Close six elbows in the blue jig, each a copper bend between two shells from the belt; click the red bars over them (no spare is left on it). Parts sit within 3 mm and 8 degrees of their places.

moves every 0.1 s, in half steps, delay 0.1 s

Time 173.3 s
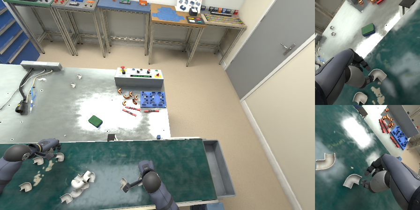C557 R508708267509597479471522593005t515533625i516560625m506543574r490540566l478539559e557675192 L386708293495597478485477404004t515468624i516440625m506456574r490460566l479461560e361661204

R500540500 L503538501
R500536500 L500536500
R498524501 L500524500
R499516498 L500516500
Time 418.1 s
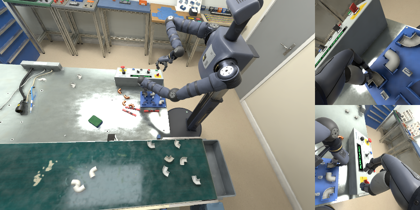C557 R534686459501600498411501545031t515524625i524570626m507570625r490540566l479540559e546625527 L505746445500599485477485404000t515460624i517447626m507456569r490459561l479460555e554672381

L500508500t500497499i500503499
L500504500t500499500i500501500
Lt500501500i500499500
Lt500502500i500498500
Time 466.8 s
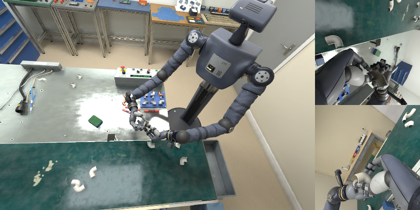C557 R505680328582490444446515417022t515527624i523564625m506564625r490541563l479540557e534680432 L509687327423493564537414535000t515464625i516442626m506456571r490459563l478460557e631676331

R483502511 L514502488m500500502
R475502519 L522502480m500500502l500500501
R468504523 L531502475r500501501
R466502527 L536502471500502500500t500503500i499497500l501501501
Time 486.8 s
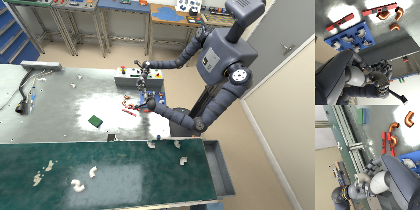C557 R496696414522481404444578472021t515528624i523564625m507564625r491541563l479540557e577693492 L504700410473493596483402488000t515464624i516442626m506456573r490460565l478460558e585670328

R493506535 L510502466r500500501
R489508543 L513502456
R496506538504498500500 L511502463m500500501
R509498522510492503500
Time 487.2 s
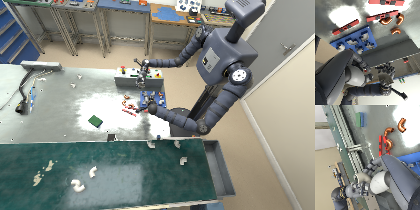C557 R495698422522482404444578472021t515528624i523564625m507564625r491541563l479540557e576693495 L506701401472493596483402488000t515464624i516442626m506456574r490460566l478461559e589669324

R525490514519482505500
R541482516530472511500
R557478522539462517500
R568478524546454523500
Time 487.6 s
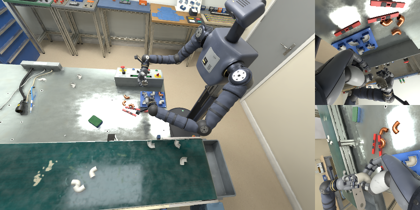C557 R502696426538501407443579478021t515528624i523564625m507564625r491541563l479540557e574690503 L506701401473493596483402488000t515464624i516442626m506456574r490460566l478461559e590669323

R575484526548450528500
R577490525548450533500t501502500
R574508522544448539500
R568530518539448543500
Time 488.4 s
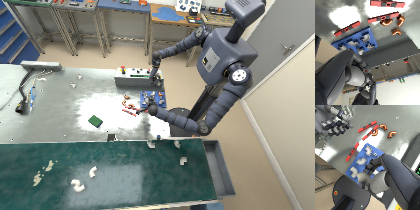C557 R531708437558577474419551470021t515528624i523564625m507564625r491541563l479540557e568679520 L506701401473493596483402488000t515464624i516442626m506456574r490460566l478461559e590669323

R535578505514450555500
R535580507510450556500
R535576507505454554500
R531568507500460548500
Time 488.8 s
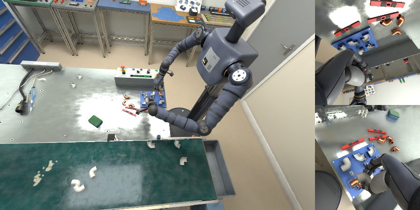C557 R537726439526597500421521442021t515528624i523564625m507564625r491541563l479540557e576679526 L506701401473493596483402488000t515464624i516442626m506456574r490460566l478461559e590669323

R524552506495468536500
R515536505494478524500
R508520503497488514500
R503508503
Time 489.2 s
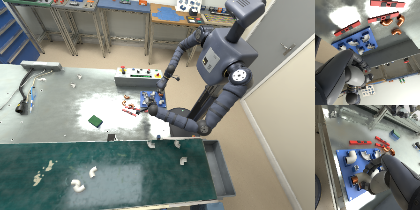C557 R541737440501600501433501426021t515528624i523564625m507564625r491541563l479540557e585677533 L506701401473493596483402488000t515464624i516442626m506456574r490460566l478461559e590669323

hold
hold
hold
R494514496503500490500
R490528496507500484500
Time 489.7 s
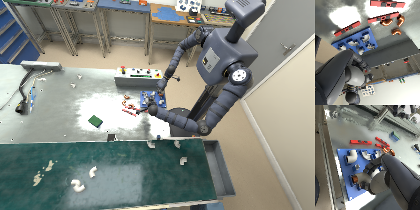C557 R541737441500600501434500425021t515528624i523564625m507564625r491541563l479540557e586677533 L506701401473493596483402488000t515464624i516442626m506456574r490460566l478461559e590669323

R490528497504500490500 L499500498
R497526499
R502520499
R503514501
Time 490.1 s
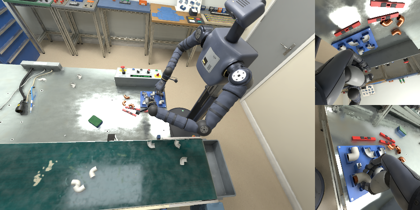C557 R540743440507600503434507425021t515528624i523564625m507564625r491541563l479540557e582678530 L506701400473493596483402488000t515464624i516442626m506456574r490460566l478461559e590669323

R501510502
R500508500t499501500
Rt500501500m500499500
Rt500499500i500501500m500501500
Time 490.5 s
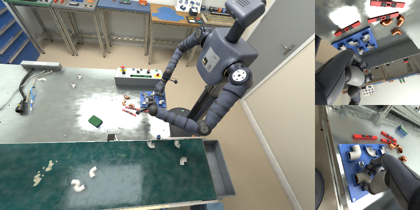C557 R540746440507600503434507425021t515528624i523564625m507564625r491541563l479540557e583679530 L506701400473493596483402488000t515464624i516442626m506456574r490460566l478461559e590669323

Rt501498500i500503500m500503500
Rt501497500i500504500m500504500
Rt500497500i500504500m500504500
Ri500503500r500500502l500500501
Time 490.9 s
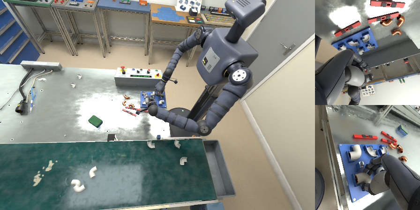C557 R540746440507600503434507425026t515526625i523567625m507567625r491541563l479540557e583679530 L506701400473493596483402488000t515464624i516442626m506456574r490460566l478461559e590669323

hold
R500498500
R500488500l500499501
R500474500
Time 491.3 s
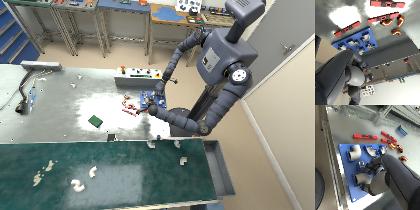C557 R540745440507600503434507425030t515524624i523569625m507569625r491541565l479540558e583679530 L506701400473493596483402488000t515464624i516442626m506456574r490460566l478461559e590669323

R500462500r500499501
R500454500m500501500l500500501
R500456500
R500466500
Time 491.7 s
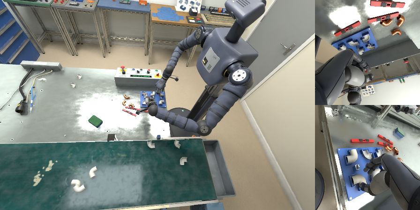C557 R540737440507600503434507425031t515524624i523569625m507570625r491540565l478539559e582677531 L506701400473493596483402488000t515464624i516442626m506456574r490460566l478461559e590669323

R500482500
R500494500
hold
hold
R496488501500502500500 L509494494496506506500
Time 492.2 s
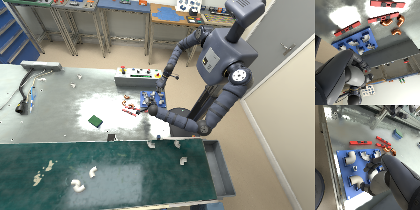C557 R540733440507600503434507425031t515524624i523569625m507570625r491540566l478539559e581676532 L506701400473493596483402488000t515464624i516442626m506456574r490460566l478461559e590669323

R493472503500506500500 L519488488493512514500
R485448506500512500500 L533478476487522522500
R478426509501518502500 L549470465481534533500
R470406512500522504500 L559466453475542545500
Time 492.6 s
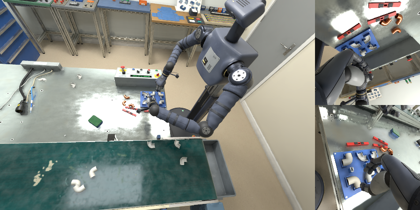C557 R538727441507600503430507429031t515524624i523569625m507570625r491540566l478539559e580675533 L511698398483497598492400495000t515464624i516442626m506456574r490460566l478461559e592667319

R467394513499524503500 L563468442473546550500
R463392515501524502500e457484494 L556476434469546551500
R455396518501524502500 L546484432467544552500
R441408524501526502500 L534490430463542552500
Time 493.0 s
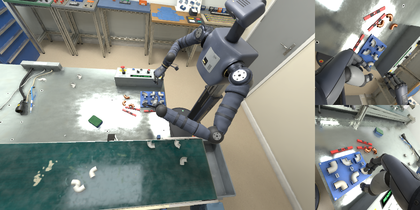C557 R531704444505600501419505442031t515524624i523570625m507570625r491540566l478539559e573672533 L525692385513518598530405513000t515464624i516442626m506456574r490460566l478461559e600659308

R427428532501526504500 L525492429459540549500
R410462539500524504500 L515492429455536548500
R401494542500524504500 L506492431452534547500
R407512542501524504500 L500492431447530545500
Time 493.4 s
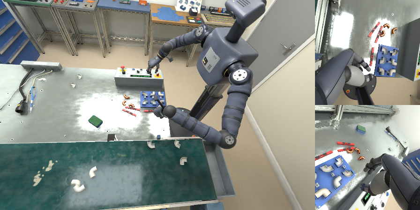C557 R515689451503600500409502459031t515524624i523570625m507570625r491540566l478539559e564669531 L531692369527555579568431525000t515464624i516442626m506456574r490460566l478461559e608651300

R419516535501520502500 L496494432444526542500e525462477
R442514523501514502500 L493496434440524539500
R467510513501508502500 L489496435439522535500
R485504506 L488498442441516530500
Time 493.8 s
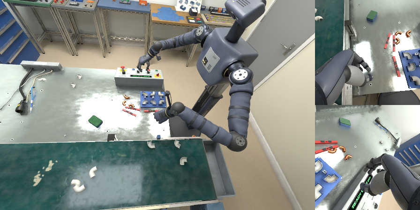C557 R497692458502600500404502473031t515524624i523570625m507570625r491540566l478539559e562668530 L530692352517589542591469529000t515464624i516442626m506456574r490460566l478461559e613643295

L487498451449512523500
L491500467463508515500
R502502499501500502500 L494500479478504509500
L498502490489500504500
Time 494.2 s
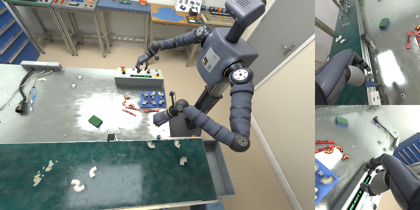C557 R495692459501600500403501474031t515524624i523570625m507570625r491540566l478539559e561668529 L527692340502600505597497525000t515464624i516442626m506456574r490460566l478461559e615642294

L499502498496500501500
hold
hold
hold
B500500507
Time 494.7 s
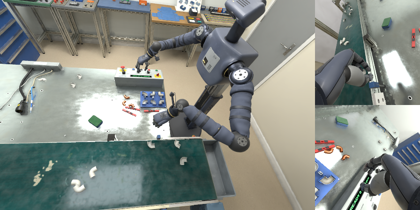C557 R495693459501600501403501474031t515524624i523570625m507570625r491540566l478539559e561668529 L527692338500600500597500525000t515464624i516442626m506456574r490460566l478461559e615642294

B500500519
L501500497 B500500534
L503500497 B500500547
R500498496 B500500557
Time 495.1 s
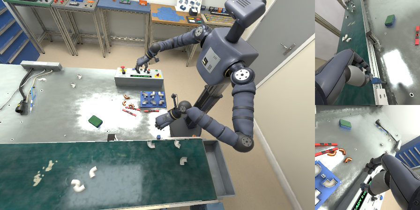C557 R494693452501600500405501469031t515524624i523570625m507570625r491540566l478539559e556668525 L532692333500600500595500530000t515464624i516442626m506456574r490460566l478461559e622642294

L503500497 B500500564
B500500570
R500500500 B500500572
B500500572
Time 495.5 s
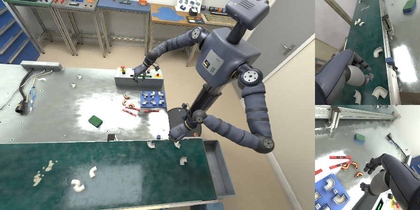C557 R492692424500600501413501451031t515524624i523570625m507570625r491540566l478539559e539668509 L553692315500600500588500548000t515464624i516442626m506456574r490460566l478461559e649642294

B500500569
B500500563
B500500554
B500500544
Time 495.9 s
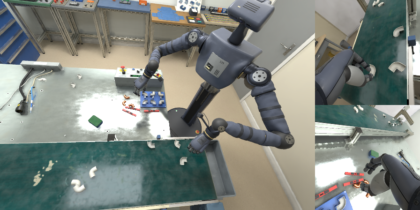C557 R497692394500600501425501434031t515524624i523570625m507570625r491540566l478539559e525668487 L579692300500600500576500565000t515464624i516442626m506456574r490460566l478461559e677642300

R499500503 B500500532
R499500503 B500500518
R499500503 L496498501
R498500505
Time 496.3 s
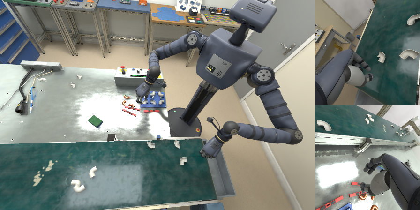C557 R501692380500600501432501427031t515524624i523570625m507570625r491540566l478539559e519668475 L593692296500600500568500573000t515464624i516442626m506456574r490460566l478461559e691642306

hold
R500500500
hold
hold
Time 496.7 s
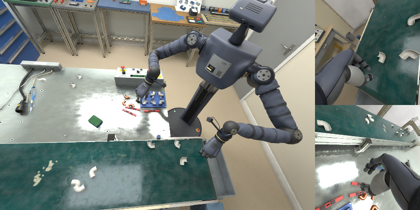C557 R501693381500600501432501427031t515524624i523570625m507570625r491540566l478539559e519668476 L592692296500600500568500573000t515464624i516442626m506456574r490460566l478461559e690642306

hold
L499500503
hold
hold
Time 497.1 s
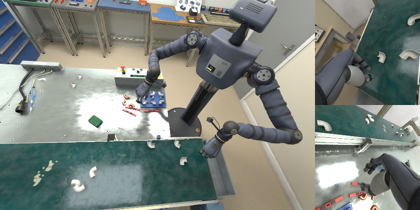C557 R501693381500600501432501427031t515524624i523570625m507570625r491540566l478539559e519668476 L592692296500600500569500573000t515464624i516442626m506456574r490460566l478461559e690642306

R490496506500504500500t500498500i500502500m500501500 L490492496500504496500t500503500i499497500
R474492517500508500500 L474484489500510489500
R449488534500516500500 L447474476503520480500
R426486547500522500500 L426474465507532474500i500499500
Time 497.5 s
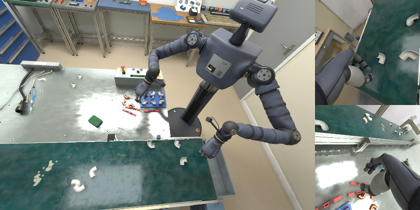C557 R499691383500600501430501429033t515523624i523571625m507571625r491540566l478539559e519667477 L590690295504600500571497570003t515466624i516440626m506456575r490460566l478461559e686642304

R407492559500528500500 L420510457509544475500
R399504565500532500500 L429558453511552480500
R411538557500532500500 L452582455511552491500
R430578546500532500500 L474582461509544501500
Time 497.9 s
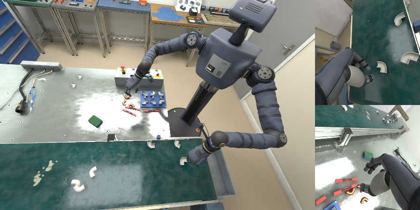C557 R479690395500600501417501445034t515522624i523571625m507571625r491540566l478539559e518662484 L574693286523597503587478544004t515467624i516440626m506456575r490460566l478461559e665643301

R449604534501534502500 L490566474506532504500
R463618526499534503500 L496540484504520505500
R470626521499532503500 L500520494
R473624519501532502500
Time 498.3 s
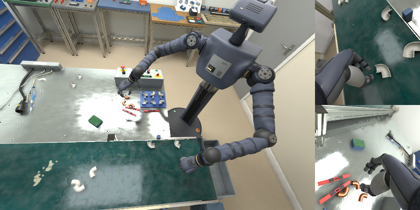C557 R466711403501600500405501467034t515522624i523571625m507571625r491540566l478539559e523668485 L570707280523597503595477519004t515467624i516440626m506456575r490460566l478461559e658648303

R478612515501530502500e524540464 L500500500498500501500
R481596512501526502500e520530464
R486568508501518502500
R494542502501510502500
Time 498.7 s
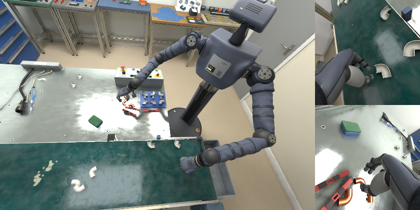C557 R460736407501600500401501489034t515522624i523571625m507571625r491540566l478539559e529677477 L570707279522597502596478518004t515467624i516440626m506456575r490460566l478461559e659648303

R498518501
R500504500
hold
hold
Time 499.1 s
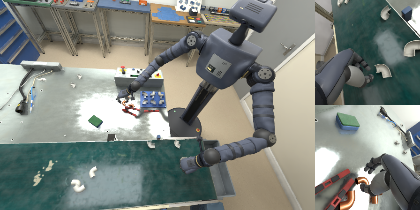C557 R459741408500600500400500494034t515522624i523571625m507571625r491540566l478539559e530679475 L570708279522597502596478518004t515467624i516440626m506456575r490460566l478461559e659648303

hold
hold
R501500497
hold
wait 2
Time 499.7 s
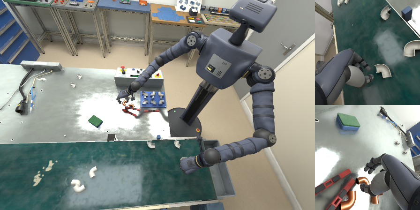C557 R459741407500600500400500494034t515522624i523571625m507571625r491540566l478539559e530679474 L570708279522597502596478518004t515467624i516440626m506456575r490460566l478461559e659648303

R497502508498502501500 L490502508500512500500
R493504516 L480504515500524500500
R493504520 L475506519500530500500
R493508520 L477508518500528500500
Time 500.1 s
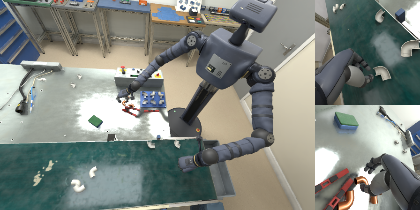C557 R458742409500600500400500495034t515522624i523571625m507571625r491540566l478539559e530679475 L567708281522597500597478507004t515467624i516440626m506456575r490460566l478461559e656648303

R496524512 L487524510500516500500
R500538504 L496538501
R502534499500498500500 L500536500
R501524497 L502524499500500500500
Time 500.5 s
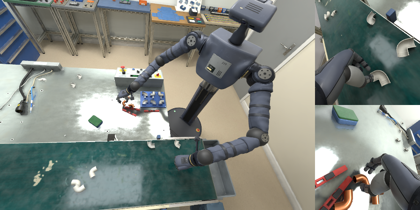C557 R458748412500600500400500494034t515522624i523571625m507571625r491540566l478539559e531679475 L565714283522597497597477497004t515467624i516440626m506456575r490460566l478461559e652651305

R500516500 L503516501
R499508503t500505500i500496500m500497500 L501510502t500496500i500505500
R501504502t500511500i500489500m500489500 L500506500t500495500
R500504500t500505499i500499500m500499500 Lt500495500i501506500
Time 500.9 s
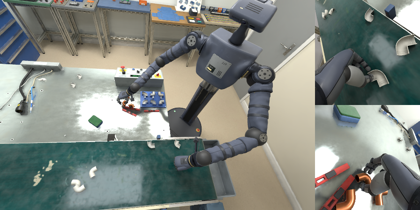C557 R458751412500600500400500494029t515525625i524569625m507569625r491540566l478539559e532680474 L565717283522597497597477497001t515465624i516442626m506456575r490460566l478461559e652652305

Rt500502500i500498500m500499500 L500502500t500496500i501506500
Ri500499500m500499500 Lt500496500
Rt500504499i500495499m500496499r499500499l501500499
Rr499500497l501500498 Lt501496498i501505498m500500499r500500499
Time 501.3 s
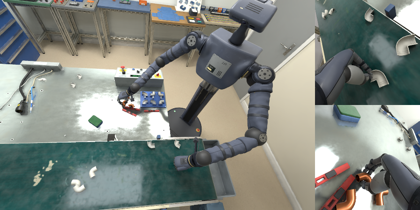C557 R458751412500600500400500494021t515529624i524564625m507565625r491540566l478539559e532680474 L565718283522597497597478497000t515461625i517447626m506456575r490460566l478461559e651652306

Rt500499500i500499500m500499500r500500501l500500501 L502490499m500500497r500500497l501499498
R502496499500502500500t500503499i500499500r500500501l500500501 L502478499t501495498i501507498e505484491
R506476498499506498500r500501499l500500499 L500464500m500500497r500500497l501500497
R511452496498512494500r500500497 L500458500m500500497l500500498
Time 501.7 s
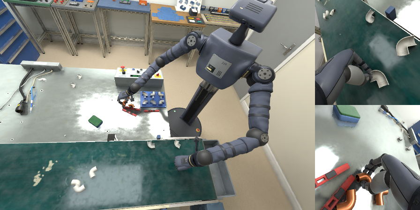C557 R458750411500600500400500495019t515530624i524563625m507564625r490540565l479539559e532680474 L565714283522597497597477497000t515461624i517448626m506456572r490460563l479460557e652651305

R525434492495534487500r500500497l500500497 L500460500
R542424485491556478500r500501498l500501498e498506479 L500468500i500504499m500500498r499499498
R552422479490566474500t501502500m499498499r500501498e499510466 L500482500
R558424479491568473500
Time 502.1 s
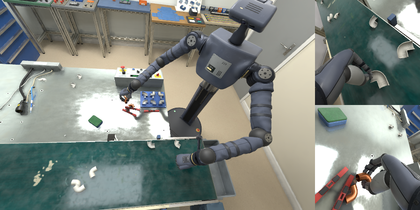C557 R465735409511599492404512525018t515531624i524563625m507564625r490541562l478540556e532681473 L565707283522597497597478497000t515461624i517449626m506456569r490459561l479460556e653648303

R562426482492568471500
R562432483493564473500t500503500m500499500
R551450488496548480500
R537468491498532486500i499498500l501500499e502504473
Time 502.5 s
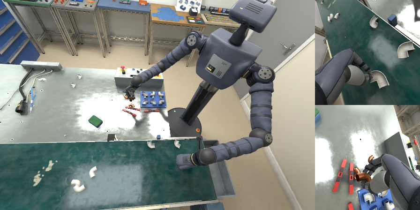C557 R479720405522595478431531565018t515530624i524563625m506563625r490541561l478540555e534684463 L565706283522597497597477497000t515461624i517449626m506456568r490459561l478460555e653648303

R530474490497526488500t500504499m500498499e458468519
R530478494499524487500i500497499e429438548
R529480503501524487500e435436543
R545488505503524490500e450446535
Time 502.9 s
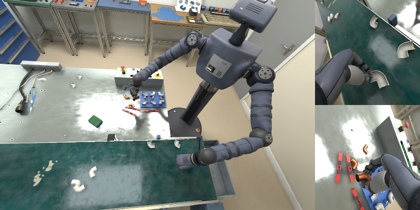C557 R486715403525593472448537577017t515531624i524563625m506563625r490541561l479540555e526678465 L565706283522597497597477497000t515461624i517449626m506456568r490459561l478460555e653647303

R577504510510524494500e460450535
R587532523519510503500e470456532
R564570537525480520500e488478524
R538590541527458530500
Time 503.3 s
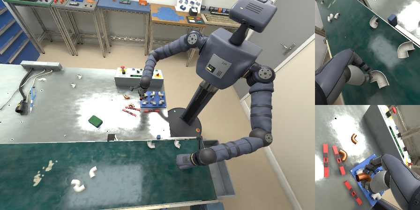C557 R501719407520596480455528585017t515531624i524562625m506563624r490541561l479540555e518667473 L565706283522597497597478497000t515461624i517449626m506456568r490459561l478460555e653647303

R521584537521452530500
R513566527514460524500
R507544519509474518500
R504524511506486510500
